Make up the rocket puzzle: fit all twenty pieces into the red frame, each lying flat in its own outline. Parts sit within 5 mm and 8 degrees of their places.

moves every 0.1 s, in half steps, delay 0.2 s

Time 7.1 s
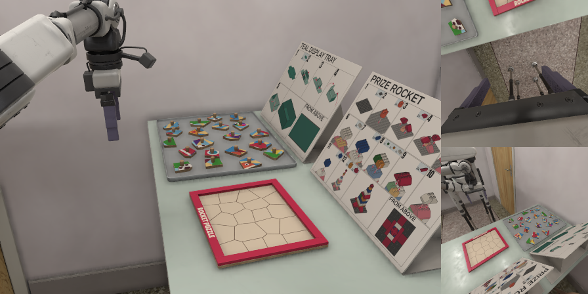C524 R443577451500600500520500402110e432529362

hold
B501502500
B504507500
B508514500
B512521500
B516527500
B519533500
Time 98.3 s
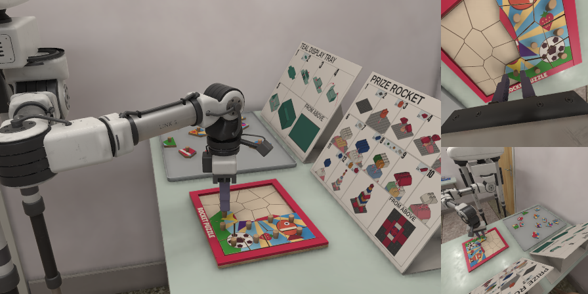C524 R501618442499600500502500400024e424564393

R529488602500480500500
R533494616500476500500e593494549
R535498624500476500500e595490557
R533500626502476500500e593492565
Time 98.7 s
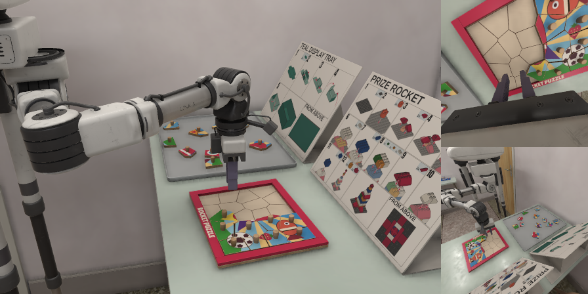C524 R505614459499600500512500401024e435561398

R533500626502476500500
R533500624502476498500
R535500624500476498500
R533500626500476498500e577498589
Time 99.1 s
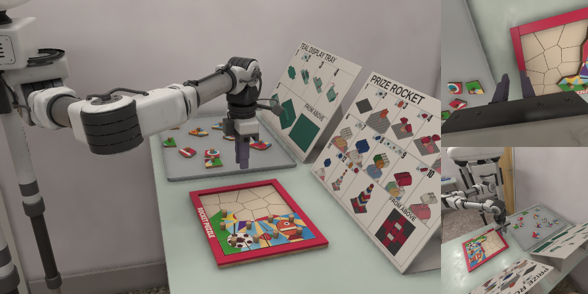C524 R512614484499600500529500404024e454559411

R535502626500476500500e573498597
R533504624502476500500e565496601
R533510624502476500500
R533512622500478498500
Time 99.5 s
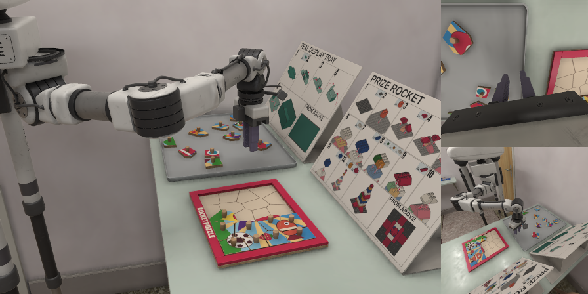C524 R519614509499600500544500410024e470559429

R531516612500480498500
R525516594500482498500e529510586
R519516568502486498500e517502562
R513512546502490498500e510502540
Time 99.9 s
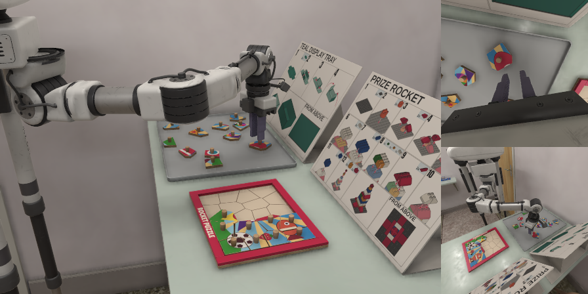C524 R525617532499600500557500418024e481561450

R508506522
hold
R500500500500500500500
hold
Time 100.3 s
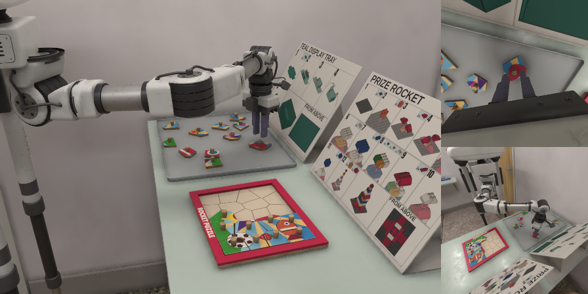C524 R527619540500600500562500422024e484562460

hold
R500510500
R500522500
R500528500500498500500
R502526500
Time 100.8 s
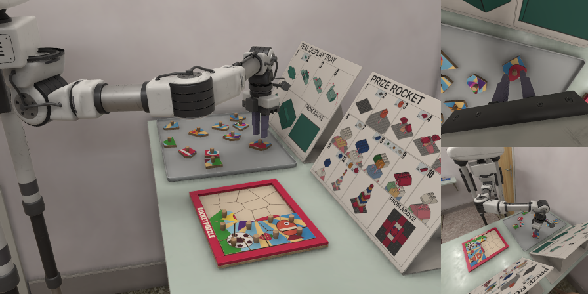C524 R527620540500600500562500422024e484562460

R502520500
R500516500
hold
hold
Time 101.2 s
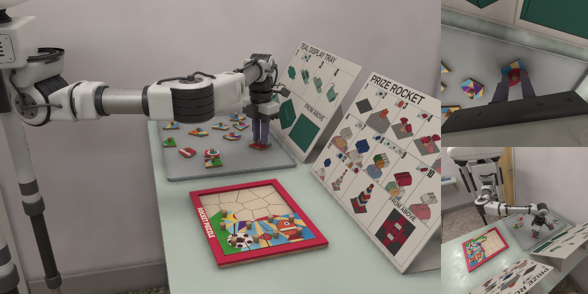C524 R528624540500600500563500422024e484565460

hold
R500500500500500500476
hold
hold
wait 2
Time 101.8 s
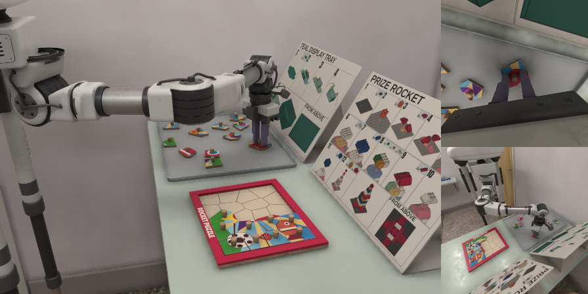C524 R527625540500600500563500422020e484566460

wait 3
R500480500
R500460498
R500450484500504500500e496470488
R500456466500508502500
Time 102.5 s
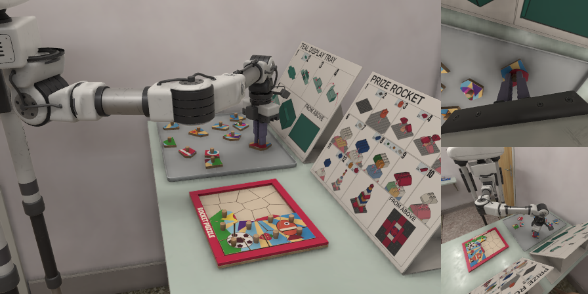C524 R527624540500600500563500422011e484565460

R503468440500514500500
R505478420500518500500
R507488394500522500500e471492416
R507492378500526502500e463492408
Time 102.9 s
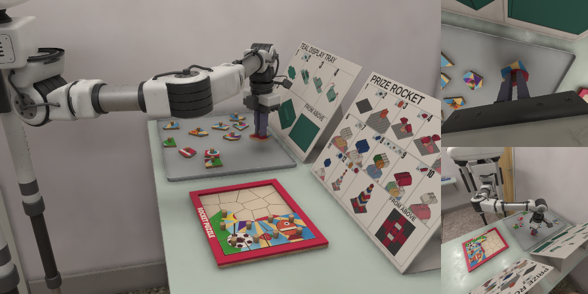C524 R527616534500600500559501419011e483561455

R505498370500528502500e455494403
R505500370500528500500e455500413
R505500370498528500500e449500415
R505500368500528500500e447500421
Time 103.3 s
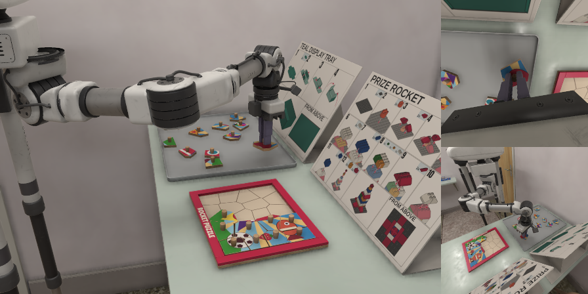C524 R529614511500600501544501410011e476560438

R505502370500528500500e445498427
R505504368500528500500
R505506370498528502500
R505508372500526502500e451506449
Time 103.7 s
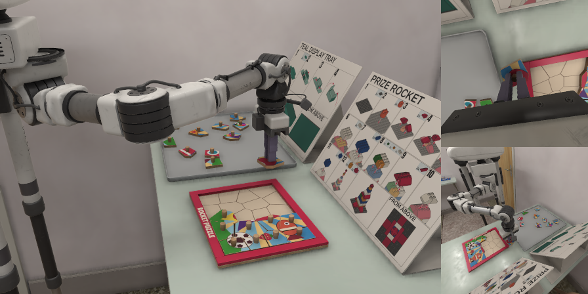C524 R530614485500600501526501403011e465560421

R505512384500524500500e452504455
R505512402498520500500e460504466
R503512428498516500500e474508478
R503510452498510500500e482506486
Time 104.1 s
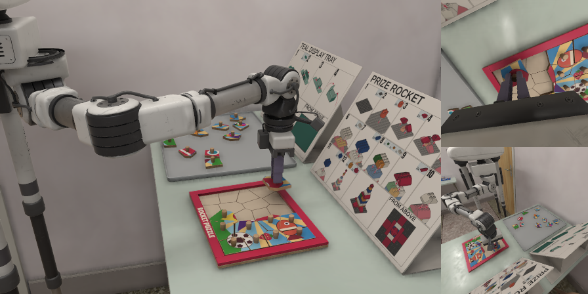C524 R531615460500600501508501400011e455561411

R500504474500506500500e490502492
Re496496498
hold
hold
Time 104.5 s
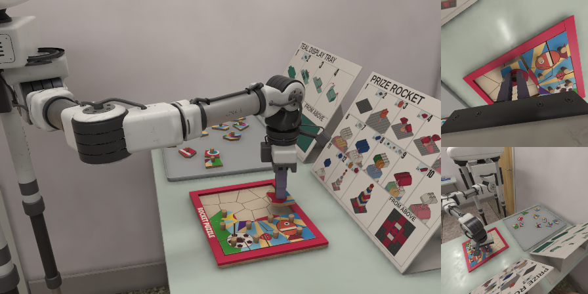C524 R531617449500600500500500400011e451562407

hold
hold
R502508500
R502516500500500498500
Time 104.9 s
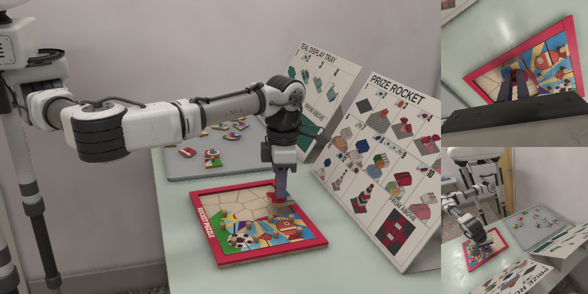C524 R531617449500600501499501400011e450561407

R500522500
R498524500
R500522500
R502520500
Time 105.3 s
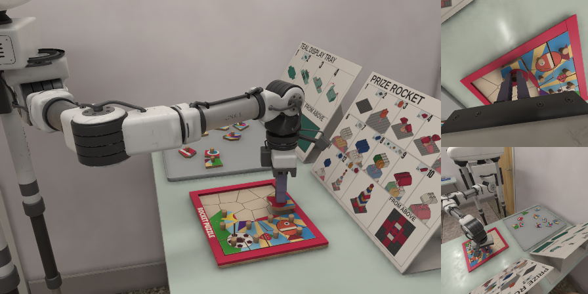C524 R531620449500600501500501400011e450563407

R504514498
R504510496
hold
hold
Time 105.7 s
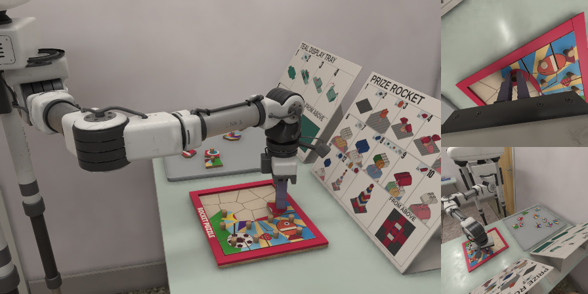C524 R532624449500600501499501400011e450565407

hold
R500502500500498500513
hold
hold
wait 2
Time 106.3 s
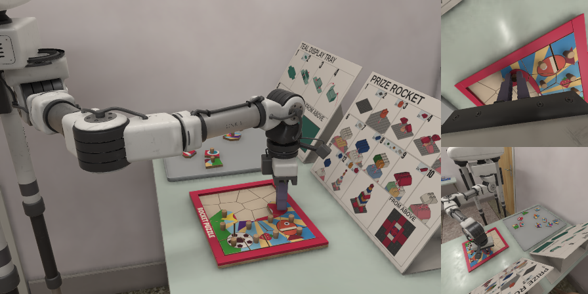C524 R532624448500600501500501400011e450566407

hold
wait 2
R500480500
R500462502
R494454512
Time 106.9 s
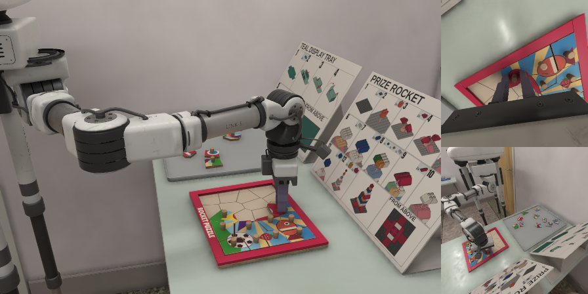C524 R532624449500600501500501400024e451566407

R486460528500498500500e500472502
R473472550498494500500
R465480570500492500500
R453490589500490500500
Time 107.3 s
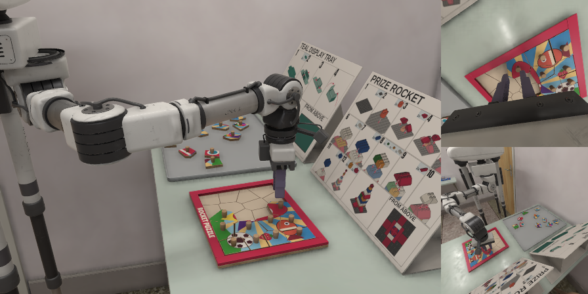C524 R530616452500600501501501400024e450562407

R447492601500490500500e516490514
R443498609500488502500e524492520
R443498611500488502500e530492526
R441502613502488502500e534498530
